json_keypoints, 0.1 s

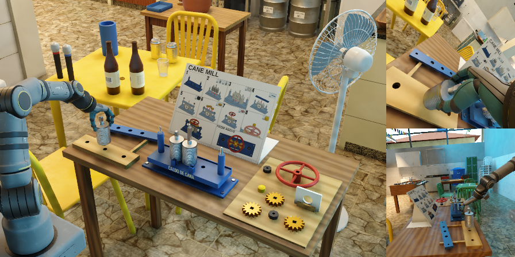R 548 159 118, 0 0 -100, 98 -21 0, 47, tips 13 9 105, 17 69 105, 3 69 105. Base. Camera -473 -908 985, 72 46 -52, 54 -84 0
{"arm": {"points": [548.0, 159.8, 237.9, 515.5, 166.5, 117.9, 580.7, 152.2, 118.0], "thumb": [13.3, 9.5, 104.6], "index": [16.8, 68.8, 105.2], "middle": [3.1, 68.8, 105.1]}, "base": [0.0, 0.0, 0.000]}

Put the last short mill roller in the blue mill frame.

{"arm": {"points": [552.3, 166.2, 296.1, 527.0, 170.0, 176.1, 577.9, 161.2, 176.2], "thumb": [15.9, 45.9, 93.5], "index": [16.6, 44.2, 99.4], "middle": [3.7, 54.3, 101.3]}}
